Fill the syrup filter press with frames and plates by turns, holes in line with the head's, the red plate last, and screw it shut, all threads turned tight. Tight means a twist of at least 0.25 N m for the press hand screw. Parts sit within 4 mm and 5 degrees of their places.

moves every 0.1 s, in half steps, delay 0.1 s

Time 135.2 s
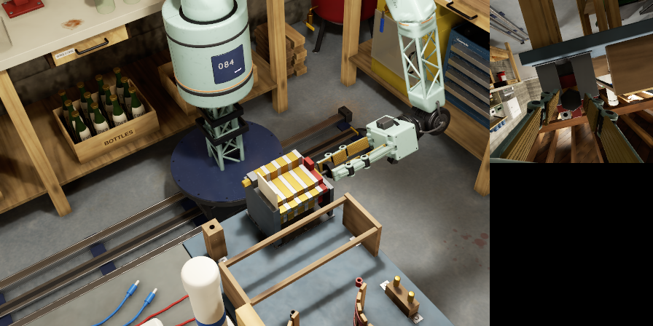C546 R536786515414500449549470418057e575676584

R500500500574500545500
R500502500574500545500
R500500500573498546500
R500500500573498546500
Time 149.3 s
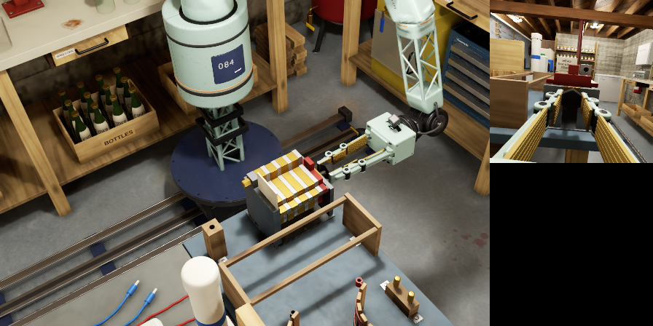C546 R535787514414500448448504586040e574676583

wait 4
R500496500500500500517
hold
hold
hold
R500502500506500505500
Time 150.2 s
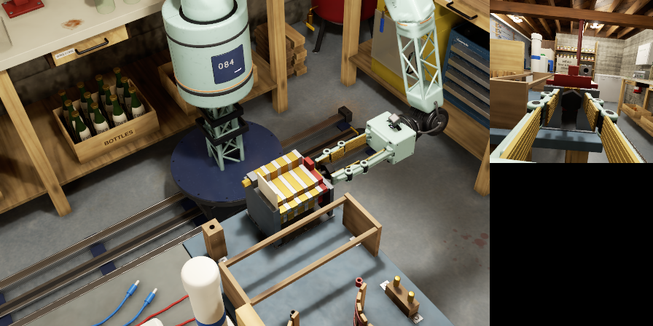C546 R535786514414500448448505586057e574675583

R500502500530500520500
R500502500558500537500
R500500500573500544500
R500500500576500546500
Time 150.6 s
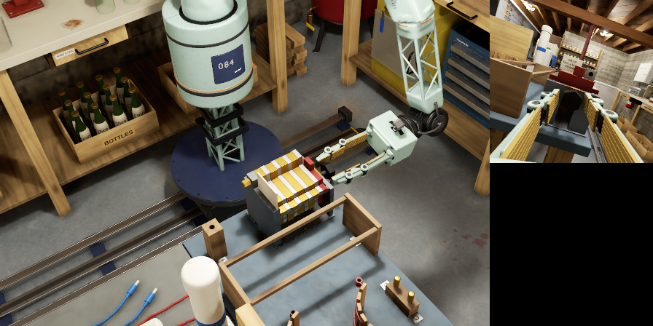C546 R535786514414500448450473582057e574676583

R500498500573500546500
R500500500573500546500
R500500500573500546500
R500500500574500545500
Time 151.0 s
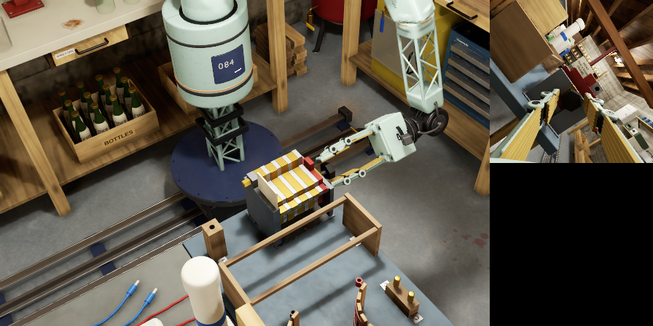C546 R535786514414500449468421553057e574676583

R500500500574500545500
R500500500573500546500
R500500500573498546500
R500500500573498546500
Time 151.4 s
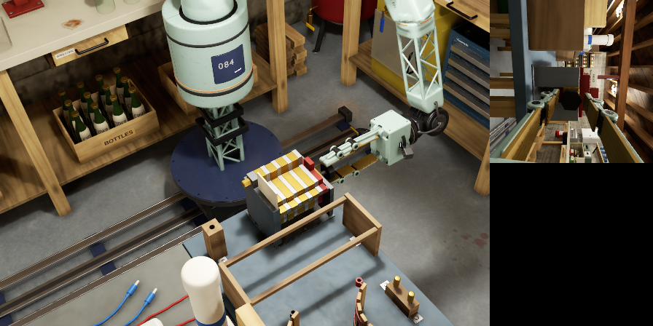C546 R535786514414500449493401510057e574676583

R500498500573500546500
R501500498573500546500
R500500500573500546500
R500500500573500546500
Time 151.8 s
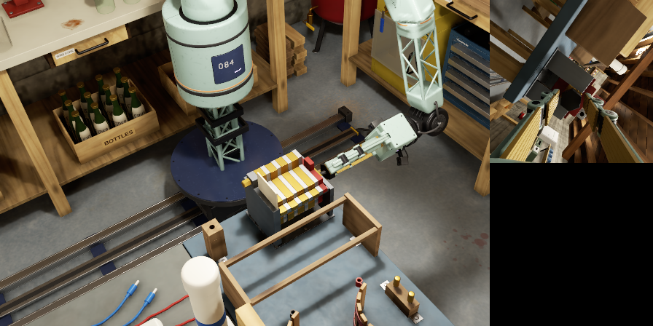C546 R535786514414500448528416453057e574676583

R500502500573500546500
R500500500573500546500
R500500500574500545500
R500500500574500545500
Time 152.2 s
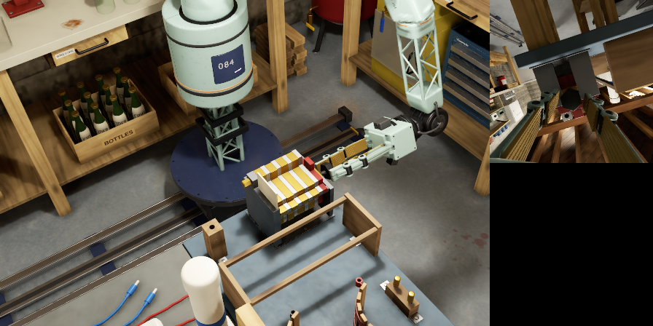C546 R535786514414500448548464420057e574676583

R500500500573500546500
R500500500573500546500
R500500500573500546500
R500500500573500546500
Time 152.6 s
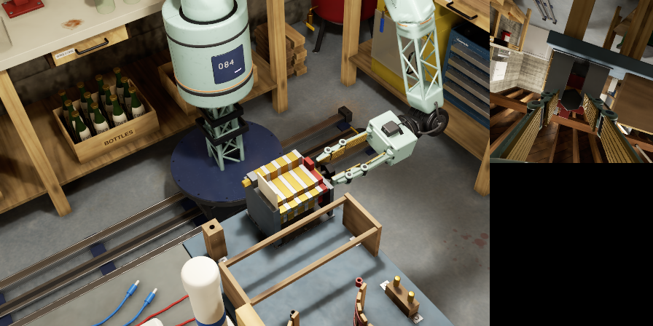C546 R535786514414500449550525417057e574676583

R500500500573498546500
R500500500574500545500
R500500500574500545500
R501500498573500546500
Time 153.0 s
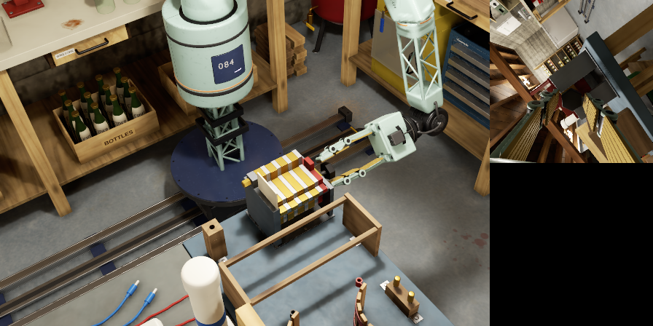C546 R535786514414500448536572440057e574676583

R500500500573500546500
R500500500573500546500
R500500500574500545500
R500500500574500545500
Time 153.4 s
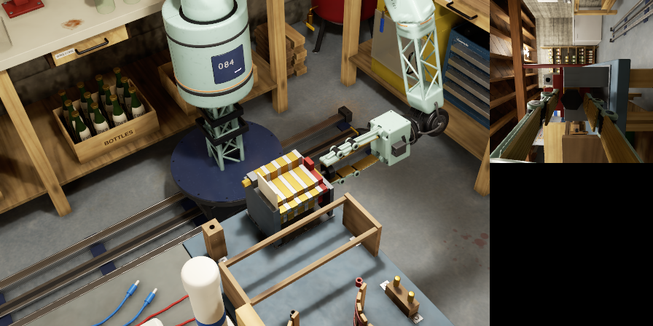C546 R535786514414500449503600494057e574676583

R500500500573500546500
R500500500558498537473
R500500500529500518500
R500498500507500503500
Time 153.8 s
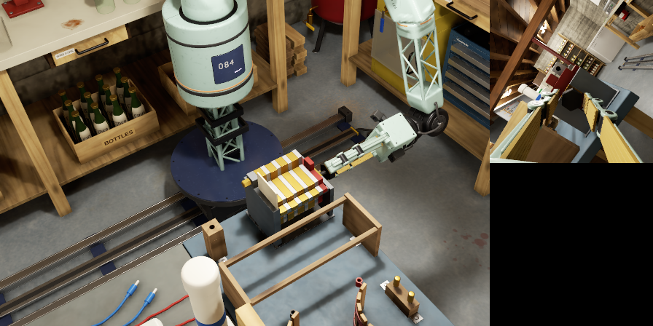C546 R535786514415500448476589539051e574676583

hold
hold
hold
R501498498483500489500
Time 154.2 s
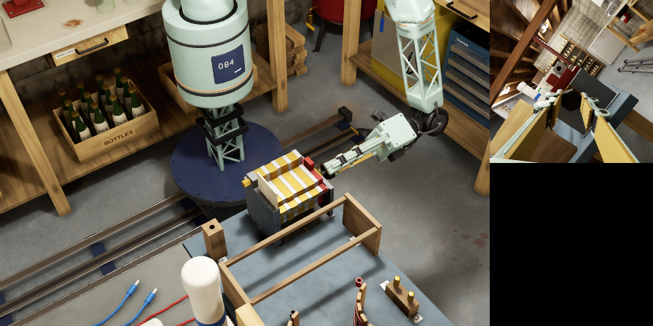C546 R535786514414500449476589540040e574676583

R501500498456500472500
R501498498435500460500
R501498498426500455500
R501498498424500454500
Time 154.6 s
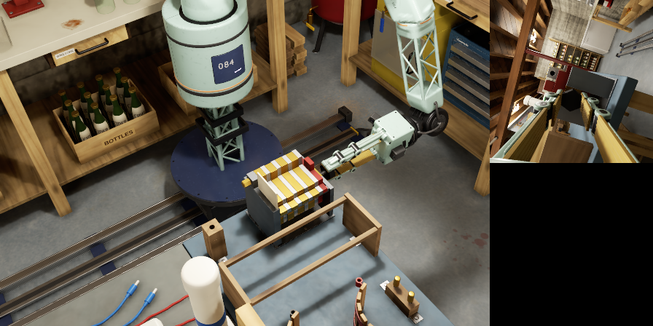C546 R535786514414500448495599509040e574676583

R501498498424500454500
R501498498424500454500
R501498498424500454500
R501498498424500454500
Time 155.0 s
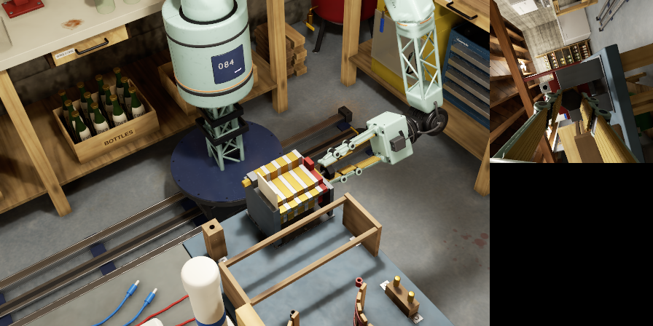C546 R535786514414501448526587458040e574675583

R501498498424500454500
R501498498424500454500
R501498498426500455500
R501498498426502455500
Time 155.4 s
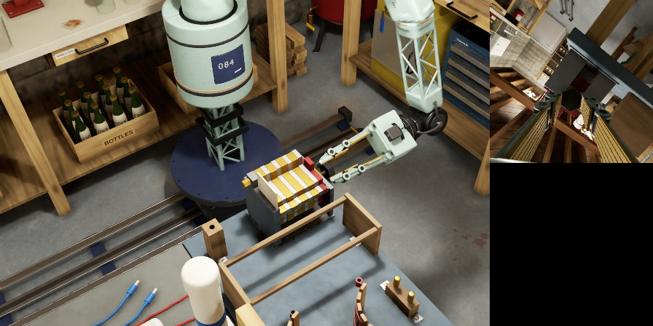C546 R535786514415501448547542423040e574675583

R501498498424502454500
R501498498424502454500
R500498500424502454500
R500498500424502454500
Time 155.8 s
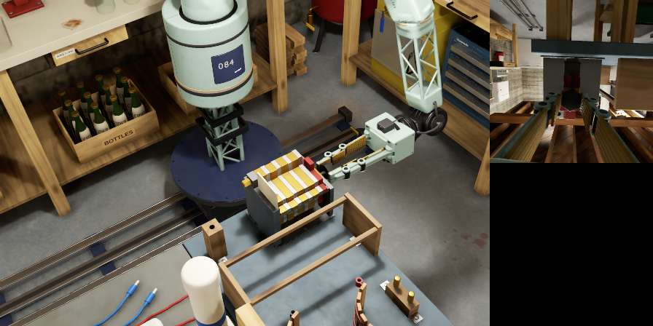C546 R535786514415500448551482416040e574675583

R500498500425502452500
R500498500427502454500
R500498500428502455500
R500498500427502454500
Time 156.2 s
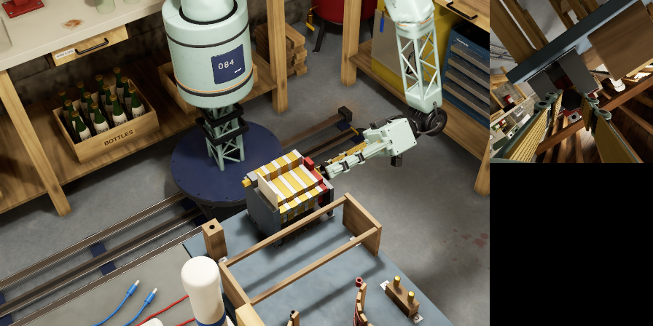C546 R535786514415500448536428441040e574676583

R500498500427502454500
R500498500427502454500
R500498500427502454500
R500498500427502454500
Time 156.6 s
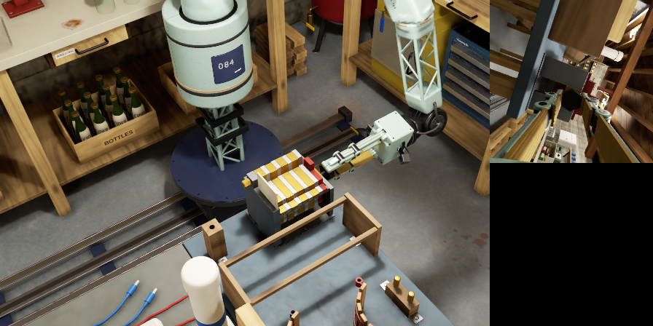C546 R535786514415500448508401488040e574676583

R500498500428502455500
R500498500445502463500
R500498500472502480500
R500498500492500494500
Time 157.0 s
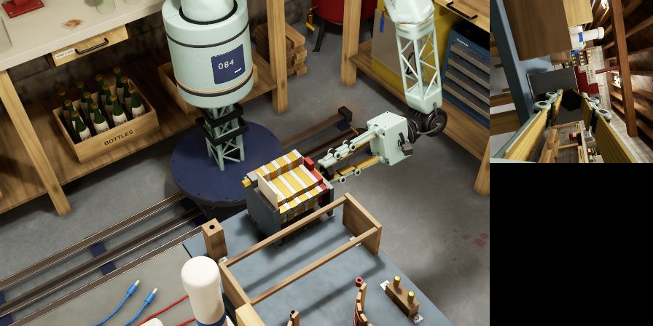C546 R534786514415500448481407532040e574676583

hold
hold
R500498500480500486500
R500498500465500477500
R500498500471500482500
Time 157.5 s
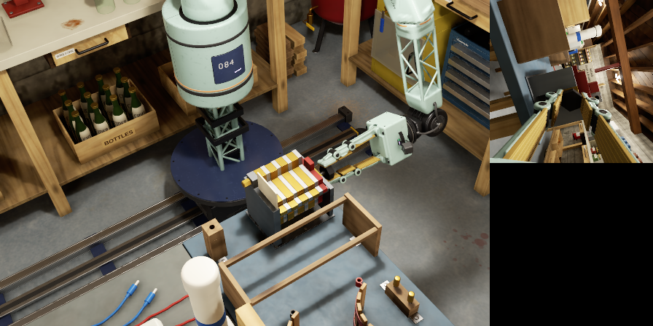C546 R534786514415500448478410537040e574676583

hold
hold
hold
R500498500480500486500
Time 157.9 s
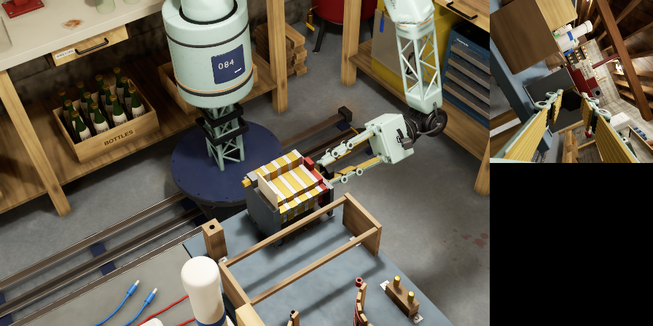C546 R534786514415500448471417548040e574676583

R500498500463500475500
R500498500470500480500
hold
hold
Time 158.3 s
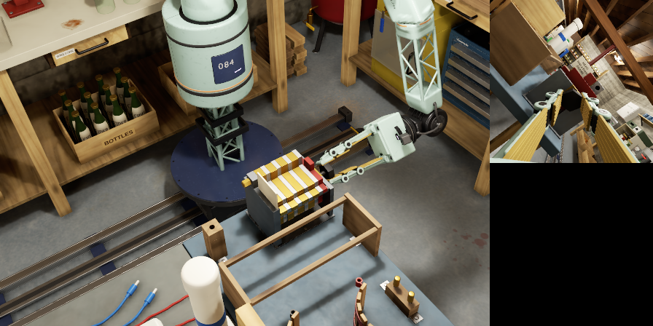C546 R534786514415500448463431562040e574676583

hold
R500498500482500488500
R500498500465500477500
R500500500471500482500
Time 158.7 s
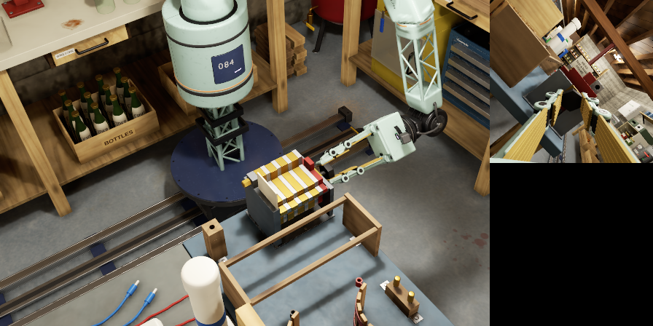C546 R534786514414500448461435565040e574676583

R502500501488500493500
hold
hold
R500500500480500486500
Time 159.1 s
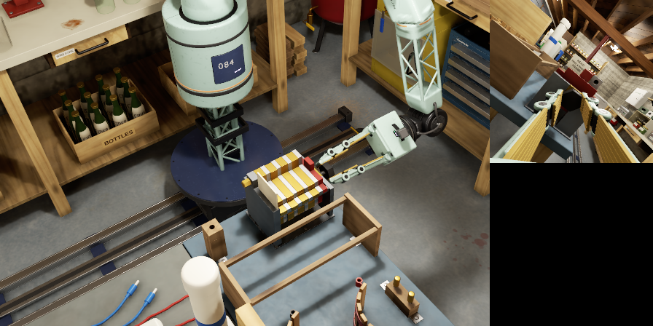C546 R534786514414500448456448573040e574676583

R500500500465500477500
R502500501471500482500
hold
R502500501498500499500
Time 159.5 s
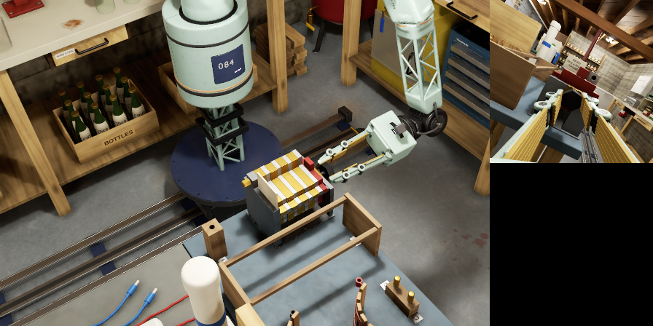C546 R534786514414500448452464580040e574676583

hold
R502500501497500497500
R502500501480500486500
R502500501466500478500
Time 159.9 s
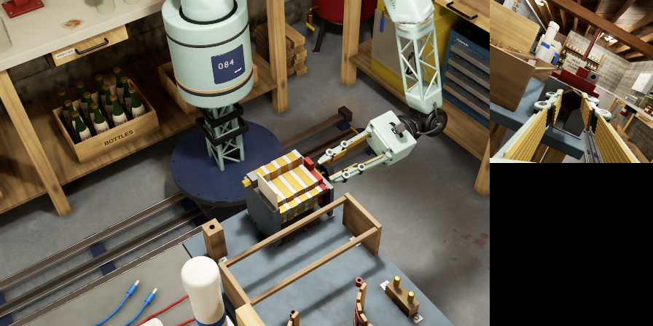C546 R534786514414500448451469581040e574676583

R502500501473500483500
R502500501488500493500
hold
hold
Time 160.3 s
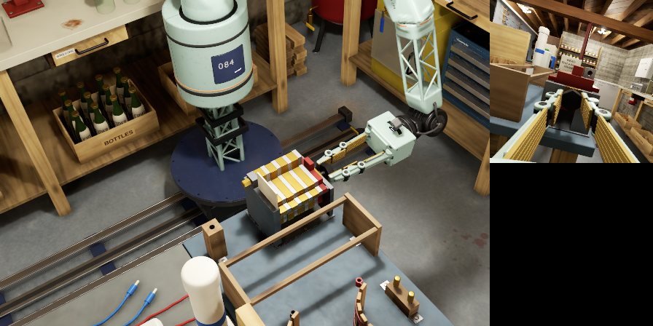C546 R534786514414500448449487585040e574676583

R502500501500500500517
hold
hold
hold
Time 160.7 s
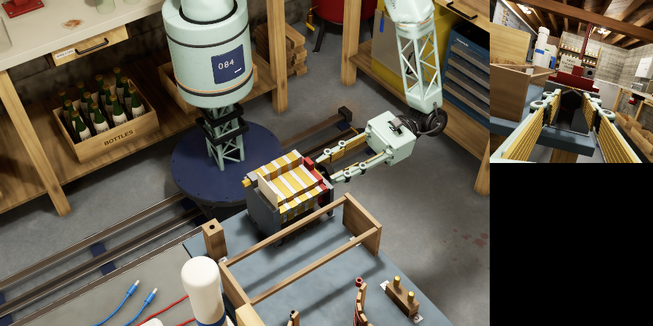C546 R535786514414500448449487585057e574676583

R500500500506500502500
R500500500529500518500
R500498500556500535500
R501500498572500545500
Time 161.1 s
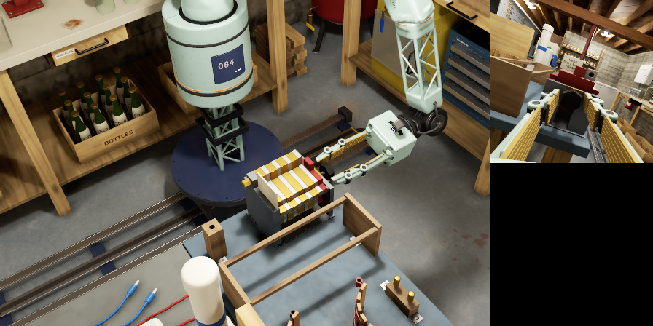C546 R535786514414500448449478583057e574676583

R500500500573500546500
R500500500573500546500
R500500500573500546500
R500500500574500545500
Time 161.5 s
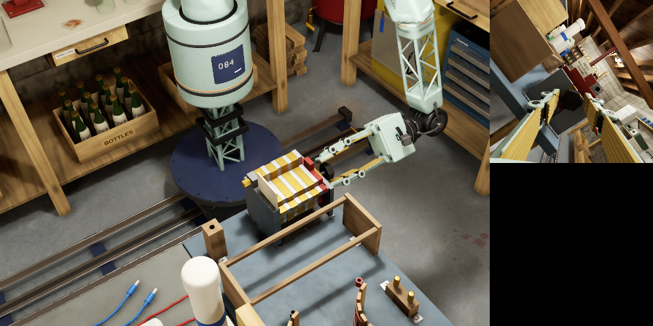C546 R535786514414500448468421553057e574676583

R500500500574500545500
R498498499573500546500
R500500500573500546500
R500502500573500546500
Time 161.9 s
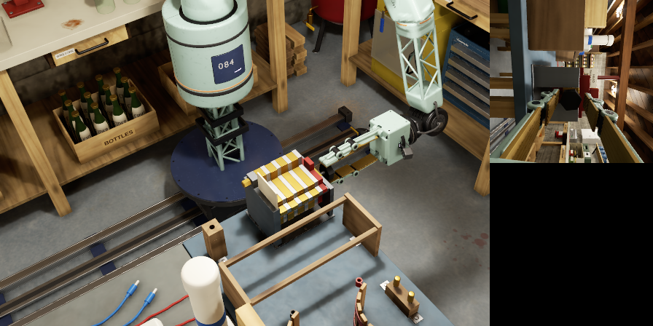C546 R534786514414500448498400503057e574675583

R500500500573500546500
R500500500573500546500
R500500500556500535473
R500500500529500518500
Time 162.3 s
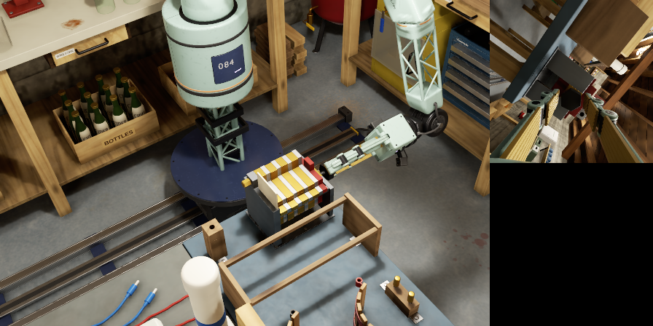C546 R535786514414500449525413458057e574676583

hold
hold
hold
hold
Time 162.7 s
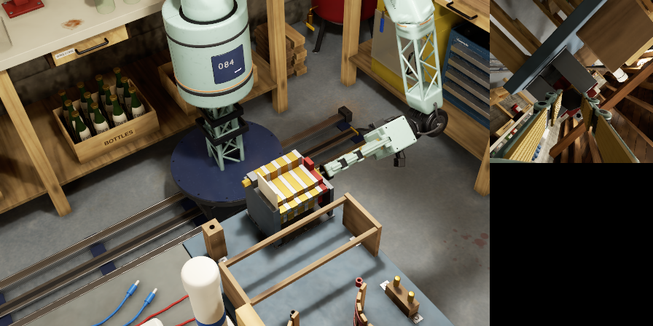C546 R534786514414500449532421447040e574676583

hold
hold
R501498498488498493500
R501498498470498480500
R501498498466498478500
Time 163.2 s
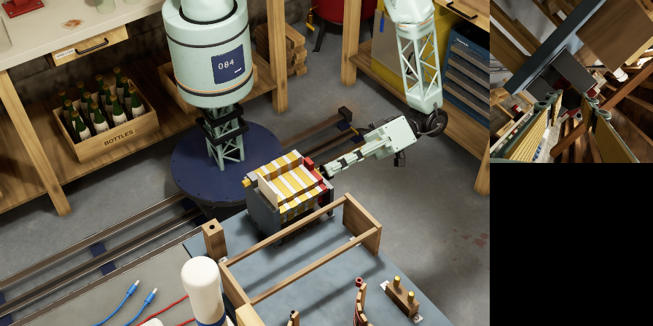C546 R534786514414500449530419450040e574676583

hold
R501498498494498495500
hold
hold
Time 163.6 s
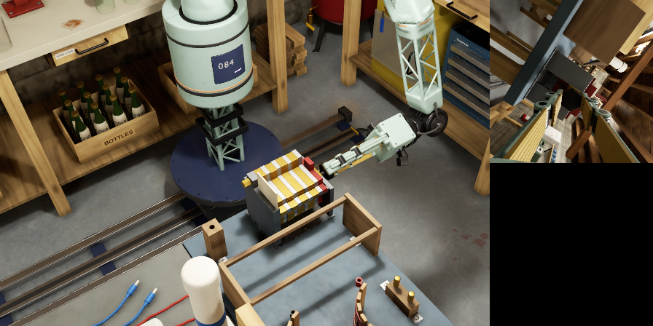C546 R534786514414500449523410462040e574676583

R501498498498498499522
hold
hold
hold
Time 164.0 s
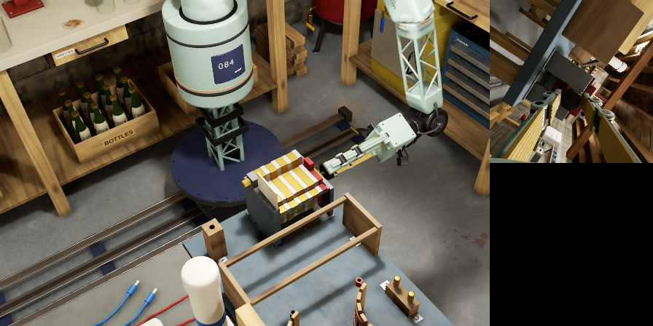C546 R535786513414500448523410463056e574676583

hold
hold
R509500508500500500538
R526500519
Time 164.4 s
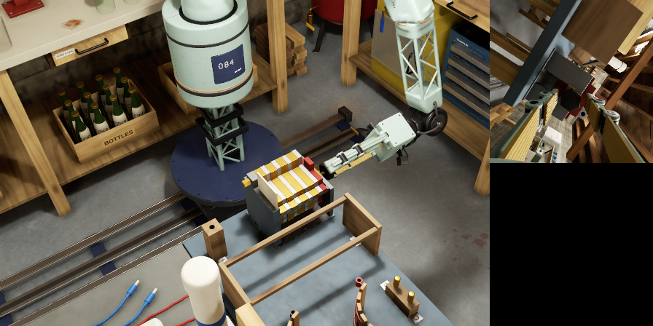C546 R535786513415500448522410463065e574675583

R552500532
R574500545
R575502548
R561502539
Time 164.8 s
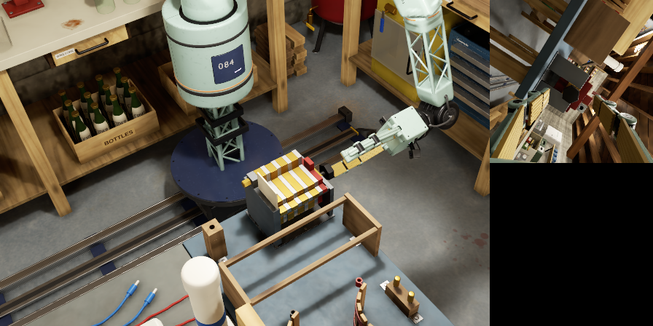C546 R544786519415500448522410463100e579677589

R534502522
R514500509
hold
hold
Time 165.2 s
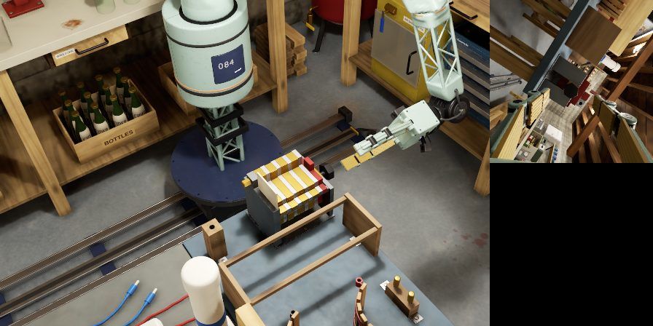C546 R553786525415500448522410463100e583679595

hold
hold
R500502500
hold
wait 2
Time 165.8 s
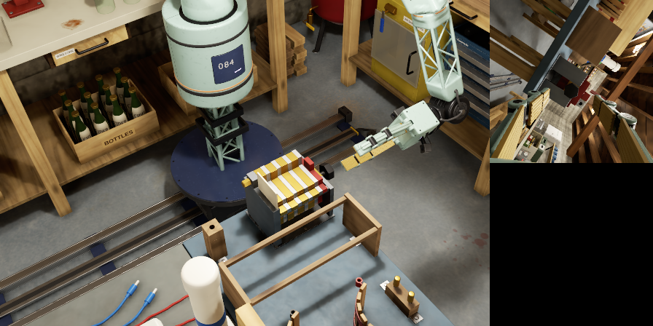C546 R553786525415500448523410463100e583679595

R482500488500500500460
R461500476500500500460
R439500461500500500460
R433500459500500500467
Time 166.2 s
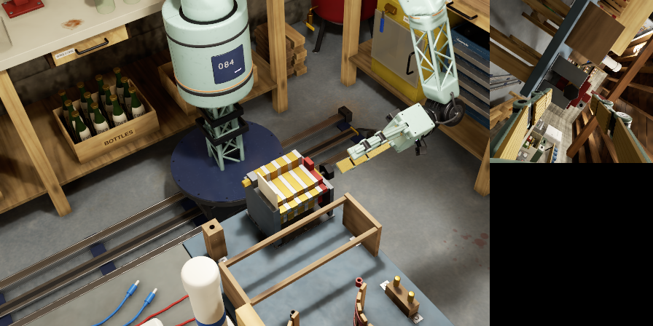C546 R547786521415500448523410463083e582678592

R438502462
R451500471
R471500482
R485500490
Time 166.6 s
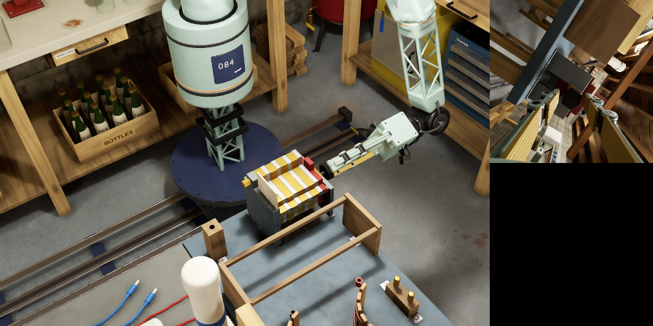C546 R536787514415500448523410463057e575676584

R495500496
hold
R498498499500500500473
R500500500
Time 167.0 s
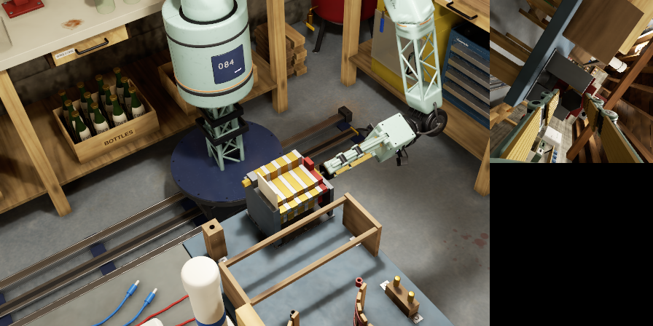C546 R535787514415500448523410463057e574676583

R500500500
hold
hold
hold
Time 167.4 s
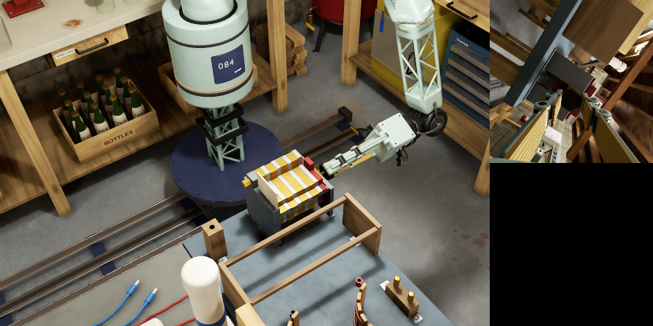C546 R534786513415500448523410463040e574676583

R500500500497500497500
R500500500483500489500
R500500500471500482500
R500500500475500483500
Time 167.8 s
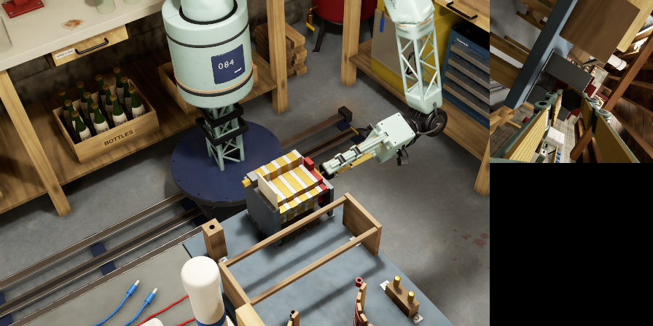C546 R534786513415500448519407469040e574676583

hold
R500500500495500496500
hold
R500500500497500497522
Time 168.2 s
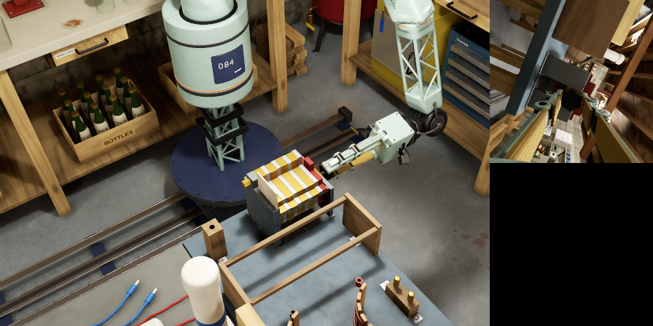C546 R534786513415500448515404476040e574676583

hold
hold
hold
R503500503500500500538
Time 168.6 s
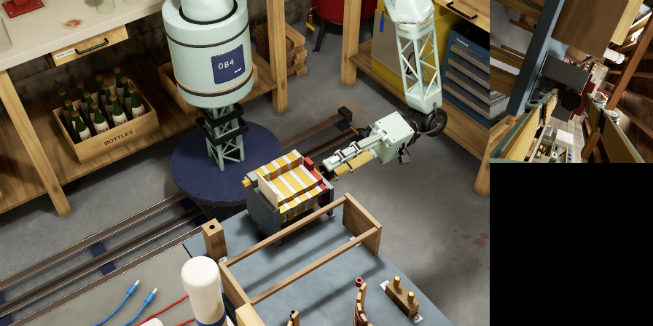C546 R534786513415500448514404477062e574676583

R518500512
R538500523
R564500539
R576500549
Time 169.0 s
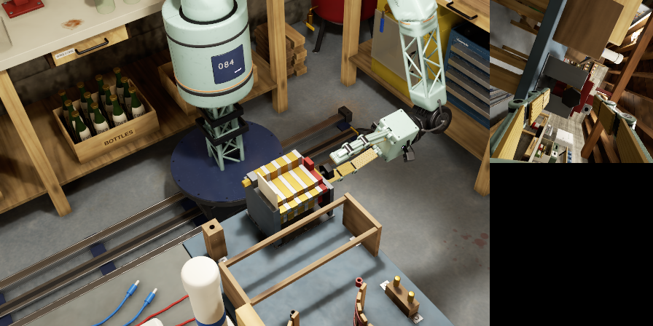C546 R540786517415500448514404477101e576676585

R570500544
R549502532
R523502513
hold
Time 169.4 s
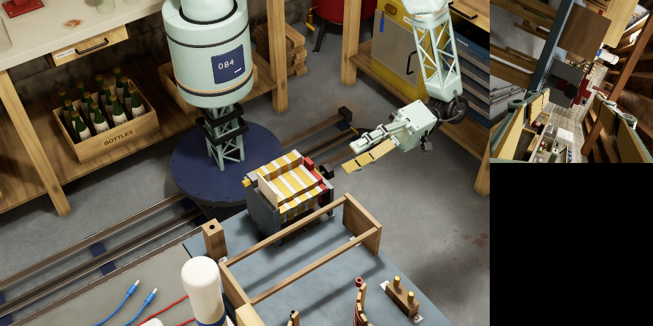C546 R552787524415500448514404477101e583679594

R498500499
hold
hold
hold
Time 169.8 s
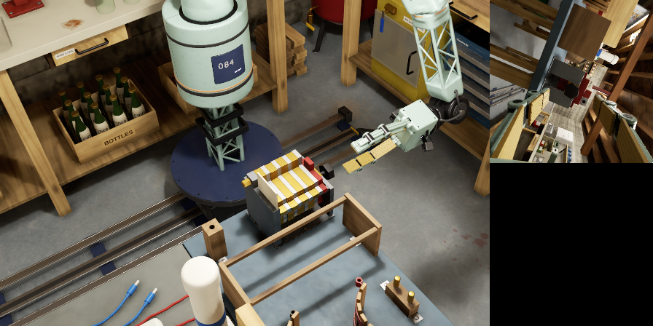C546 R553787525415500448514404477101e583679595

hold
hold
hold
hold
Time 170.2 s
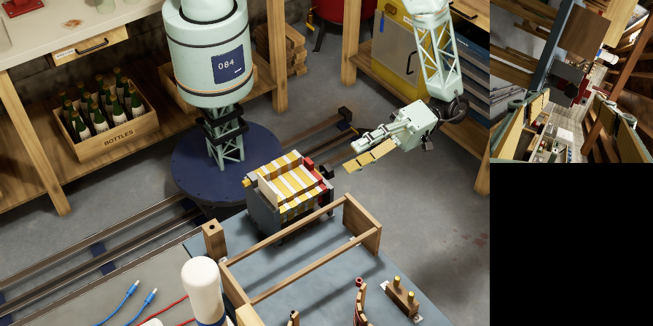C546 R553787525415500448514404477101e583679595

hold
hold
hold
hold
